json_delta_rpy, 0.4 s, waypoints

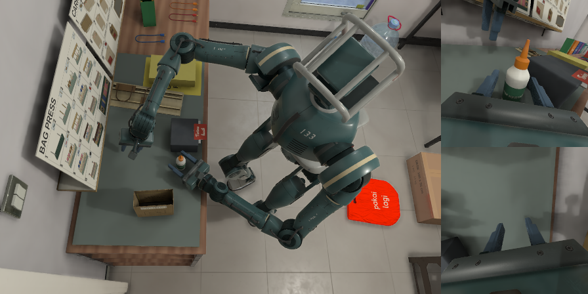R 588 -264 107, 29 -12 -95, 87 -39 31, 44. L 445 -163 50, 36 -92 -12, -93 -36 -1, 64. Base. Camera 654 249 1259, -29 -29 -91, -86 49 12

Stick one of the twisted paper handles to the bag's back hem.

{"right": {"position": {"x": -0.2, "y": 0.2, "z": -0.1}}, "left": {"position": {"x": -9.2, "y": 22.7, "z": 17.2}, "rotation": {"roll": 0.1, "pitch": 0.0, "yaw": -0.1}}, "base": {"forward": 0.0, "left": -0.1, "turn_left": 0.0}}
